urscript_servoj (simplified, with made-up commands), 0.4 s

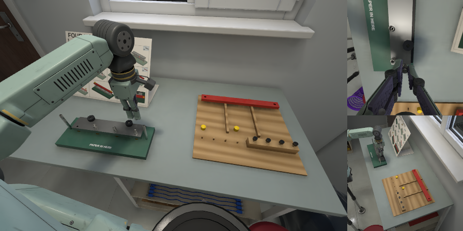R joints -108 105 72 113 69 100 65, 502 317 128, 0 -1 -100, 96 29 0, 10. Torso joints 555. Base. Camera 228 35 505, 62 30 -73, 43 -90 0
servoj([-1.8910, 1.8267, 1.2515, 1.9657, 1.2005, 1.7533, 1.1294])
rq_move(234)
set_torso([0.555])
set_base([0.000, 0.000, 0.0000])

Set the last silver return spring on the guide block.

servoj([-1.9938, 1.8397, 1.3238, 1.7942, 1.2500, 1.7446, 1.4178])
rq_move(239)
